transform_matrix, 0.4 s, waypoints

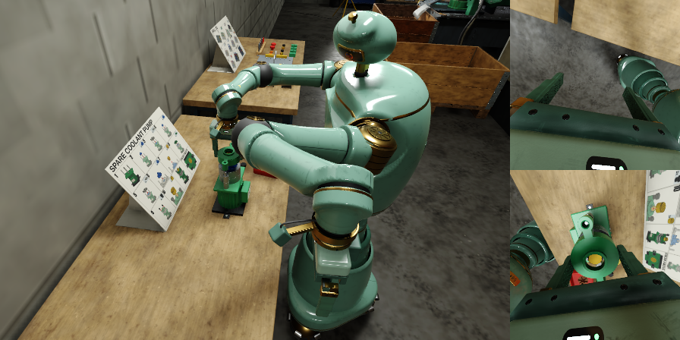R 466 54 234, 1 0 -100, 100 -5 1, 78. L 205 580 360, 0 0 -100, 0 -100 0, 110. Base. Camera 299 899 853, 7 -78 -63, -99 -10 2
right matrix: 0.054 0.999 0.008 0.466 0.999 -0.054 0.000 0.054 0.000 0.008 -1.000 0.234; gripper: 0.078
left matrix: 1.000 0.000 -0.001 0.205 0.000 -1.000 -0.003 0.580 -0.001 0.003 -1.000 0.360; gripper: 0.110
base: 0.000 0.000 0.000

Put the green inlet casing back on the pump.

right matrix: 0.054 0.999 0.008 0.467 0.999 -0.054 0.000 0.054 0.001 0.008 -1.000 0.224; gripper: 0.067
left matrix: 1.000 0.000 -0.001 0.205 0.000 -1.000 -0.002 0.580 -0.001 0.002 -1.000 0.360
